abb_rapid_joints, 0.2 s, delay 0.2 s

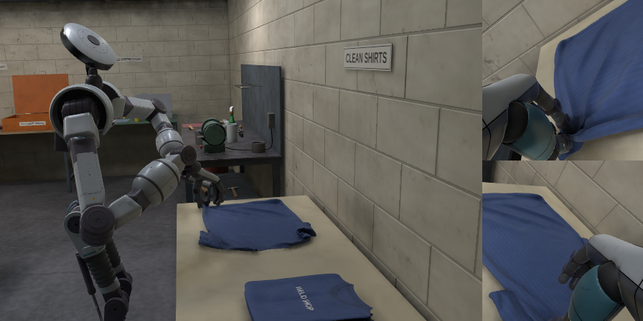R joints 15 43 -18 134 37 -82 19, 486 -192 180, -1 0 -100, 91 41 -1, 56, tips 22 20 153, 30 96 155, 6 97 154. L joints 82 62 -124 125 6 -64 110, 490 281 31, 7 2 -100, -98 -18 -7, 0, tips 23 -51 152, 34 -68 155, 5 -63 153. Torso joints 568. Base. Camera 394 -2078 774, 12 97 -22, 99 -13 -3
T_ROB_R: MoveAbsJ [14.6,42.8,-18.3,133.8,37.3,-81.7,18.9], vmax, fine, tool0;
T_ROB_R: g_MoveTo 56.1;
T_ROB_R: Set_thumb [21.5,19.9,153.4];
T_ROB_R: Set_index [30.0,96.1,154.7];
T_ROB_R: Set_middle [5.9,96.6,154.3];
T_ROB_L: MoveAbsJ [82.0,62.3,-123.9,124.8,5.9,-64.3,109.5], vmax, fine, tool0;
T_ROB_L: g_MoveTo 0.0;
T_ROB_L: Set_thumb [22.7,-51.4,151.9];
T_ROB_L: Set_index [34.2,-67.9,154.9];
T_ROB_L: Set_middle [5.5,-63.3,153.1];
Set_torso [568.0];
Set_base [0.0,0.0,0.0];

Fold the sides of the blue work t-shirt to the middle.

T_ROB_R: MoveAbsJ [7.9,40.7,-18.5,131.6,27.6,-76.6,23.1], vmax, fine, tool0;
T_ROB_R: g_MoveTo 53.8;
T_ROB_R: Set_thumb [21.8,20.8,153.4];
T_ROB_R: Set_index [30.0,94.7,154.7];
T_ROB_R: Set_middle [5.9,96.5,154.3];
T_ROB_L: Set_thumb [25.5,-81.3,137.8];
T_ROB_L: Set_index [29.1,-45.3,144.2];
T_ROB_L: Set_middle [6.4,-55.2,149.1];
Set_base [0.1,0.0,0.0];
